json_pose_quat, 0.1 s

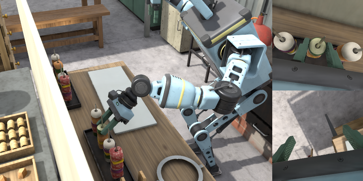R 363 -231 237, 0 0 -100, 0 100 0, 110. L 727 498 127, 69 15 -70, 22 -98 1, 38. Base. Camera 771 1260 848, -17 -79 -59, -98 20 2
{"right": {"position": [0.363, -0.231, 0.237], "rotation": [0.000, 0.000, -1.000, 0.000], "gripper": 0.110}, "left": {"position": [0.727, 0.498, 0.127], "rotation": [0.038, -0.918, -0.102, -0.383], "gripper": 0.038}, "base": [0.000, 0.000, 0.000]}

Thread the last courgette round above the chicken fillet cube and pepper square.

{"right": {"position": [0.363, -0.231, 0.236]}, "left": {"position": [0.727, 0.498, 0.118], "gripper": 0.037}}
